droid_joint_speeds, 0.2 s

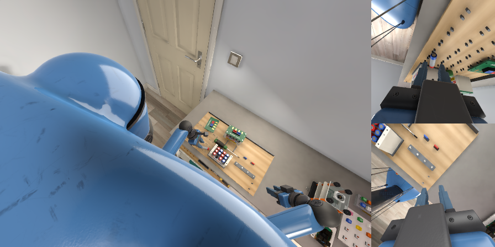R joints 27 -9 124 20 -111 -71, 377 -288 156, 19 25 -95, 78 -62 0, 30. L joints 9 -18 112 29 -86 100, 361 150 63, 20 -46 -87, 94 34 4, 30. Torso joints 766. Base. Camera 79 43 874, 36 32 -88, 66 -75 0

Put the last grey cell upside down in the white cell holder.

[0.00, 0.00, -0.01, 0.00, 0.00, 0.00, 0.69, -0.04, 0.02, -0.03, 0.00, 0.00, 0.27, 0.69, 0.000, 0.000, 0.000, 0.00]
